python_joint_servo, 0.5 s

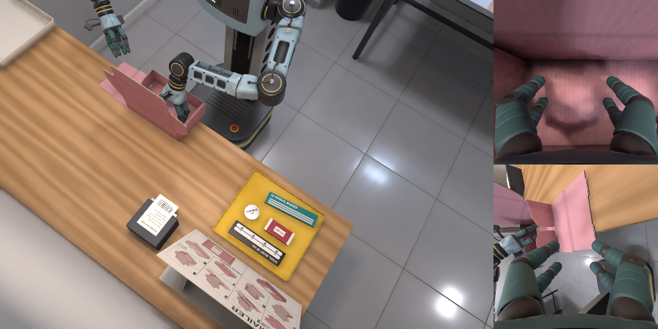R joints 74 98 -97 121 -48 37 -81, 412 -267 56, 37 69 -62, -15 -62 -77, 45, tips 18 -31 131, 19 30 131, -19 30 131, -19 -30 131. L joints 78 27 -91 104 -126 81 -9, 505 39 26, 41 -2 -91, 1 -100 2, 87, tips 19 52 131, 19 -52 131, -19 -52 131, -19 52 131. Torso joints 599. Base. Camera 972 566 1215, -37 -14 -92, -57 82 10
right.servo_j([1.296, 1.704, -1.696, 2.105, -0.831, 0.638, -1.413])
right.gripper.move(0.045)
right.move_thumb(0.018, -0.031, 0.131)
right.move_index(0.019, 0.030, 0.131)
right.move_middle(-0.019, 0.030, 0.131)
right.move_ring(-0.019, -0.030, 0.131)
left.servo_j([1.361, 0.466, -1.589, 1.815, -2.194, 1.408, -0.152])
left.gripper.move(0.087)
left.move_thumb(0.019, 0.052, 0.131)
left.move_index(0.019, -0.052, 0.131)
left.move_middle(-0.019, -0.052, 0.131)
left.move_ring(-0.019, 0.052, 0.131)
torso.move(0.599)
base.move(0.000, 0.000, 0.000)

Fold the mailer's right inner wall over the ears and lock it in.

right.servo_j([1.402, 1.708, -1.820, 2.077, -0.763, 0.663, -1.649])
right.move_index(0.019, 0.031, 0.131)
right.move_middle(-0.019, 0.031, 0.132)
right.move_ring(-0.019, -0.031, 0.131)
left.servo_j([1.350, 0.465, -1.614, 1.797, -2.209, 1.374, -0.150])
left.move_middle(-0.019, -0.051, 0.131)
left.move_ring(-0.019, 0.051, 0.131)
torso.move(0.598)
